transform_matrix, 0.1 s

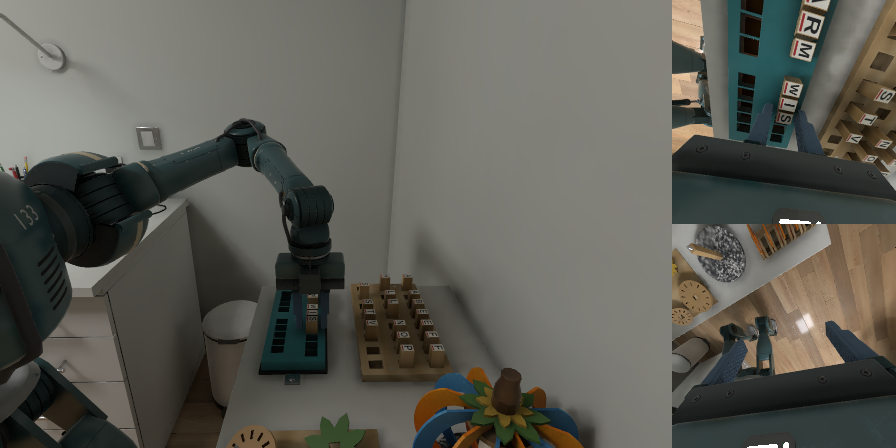R 373 -361 290, 0 0 -100, 0 -100 0, 110. L 401 275 31, 1 -1 -100, 97 26 1, 32. Base. Camera 564 -266 432, -20 91 -36, 97 22 1
right matrix: 1.000 0.000 0.000 0.373 0.000 -1.000 0.000 -0.361 0.000 0.000 -1.000 0.290; gripper: 0.110
left matrix: -0.256 0.967 0.011 0.401 0.966 0.256 -0.013 0.275 -0.015 0.007 -1.000 0.031; gripper: 0.032
base: 0.000 0.000 0.000

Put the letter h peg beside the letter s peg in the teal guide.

left matrix: -0.257 0.966 0.012 0.401 0.966 0.257 -0.013 0.275 -0.016 0.009 -1.000 0.044
